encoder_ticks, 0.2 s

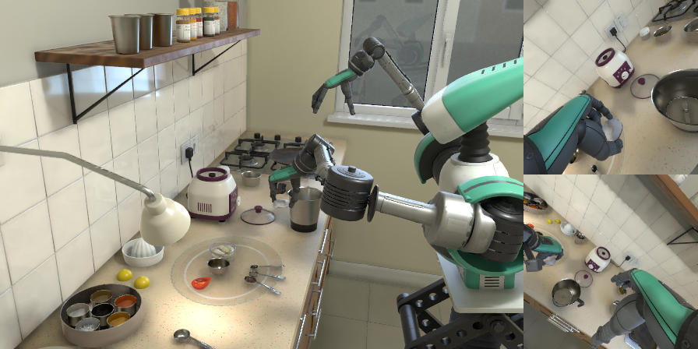R joints 25 94 31 111 97 -99 23, 384 -396 1218, 0 0 -100, 100 0 0, 96, tips 15 -12 123, 21 106 124, 4 106 125, -13 107 122, -28 104 102. L joints 107 1 -94 84 63 -70 69, 510 -181 985, 4 -2 -100, -93 36 -4, 26, tips 15 -19 124, 15 -75 126, 6 -45 64, -10 -42 58, -21 -41 52. Torso joints 226. Camera 371 1099 1558, 15 -92 -36, -99 -17 2
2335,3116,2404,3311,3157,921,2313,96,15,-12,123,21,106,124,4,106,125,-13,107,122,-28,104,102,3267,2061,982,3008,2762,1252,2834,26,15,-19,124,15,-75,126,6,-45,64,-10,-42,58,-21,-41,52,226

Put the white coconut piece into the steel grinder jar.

2334,3116,2404,3311,3157,922,2313,96,15,-12,123,21,106,124,4,106,125,-13,107,122,-28,104,102,3264,2020,1001,2972,2786,1298,2743,11,16,-26,123,16,-67,125,6,-45,65,-10,-43,57,-21,-42,52,226
